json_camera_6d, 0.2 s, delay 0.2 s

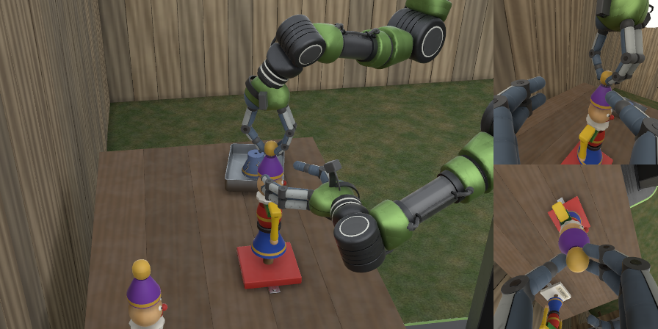R 48 -39 1340, 7 87 48, 97 4 -22, 18, tips 0 -18 145, 12 17 146, -12 17 146. L 72 22 1242, -73 -36 59, 69 -37 62, 75, tips 0 47 145, 12 -46 147, -12 -46 147. Base. Camera 991, 0 -85 -52
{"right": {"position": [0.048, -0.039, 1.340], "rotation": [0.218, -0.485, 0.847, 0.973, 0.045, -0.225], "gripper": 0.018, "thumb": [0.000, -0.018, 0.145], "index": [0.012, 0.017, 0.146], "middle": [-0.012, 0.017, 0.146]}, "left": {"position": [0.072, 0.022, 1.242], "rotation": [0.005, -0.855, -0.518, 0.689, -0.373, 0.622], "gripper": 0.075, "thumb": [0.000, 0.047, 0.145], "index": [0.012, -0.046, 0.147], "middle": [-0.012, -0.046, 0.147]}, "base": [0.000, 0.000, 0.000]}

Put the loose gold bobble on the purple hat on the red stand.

{"right": {"position": [0.049, -0.039, 1.341], "rotation": [0.906, -0.201, 0.373, 0.423, 0.407, -0.810], "gripper": 0.003, "thumb": [0.000, -0.004, 0.141], "index": [0.012, 0.006, 0.141], "middle": [-0.012, 0.005, 0.141]}, "left": {"position": [0.072, 0.021, 1.241], "rotation": [0.005, -0.855, -0.518, 0.689, -0.373, 0.622], "gripper": 0.076, "thumb": [0.000, 0.047, 0.145], "index": [0.012, -0.046, 0.147], "middle": [-0.012, -0.046, 0.147]}, "base": [0.000, 0.000, 0.000]}
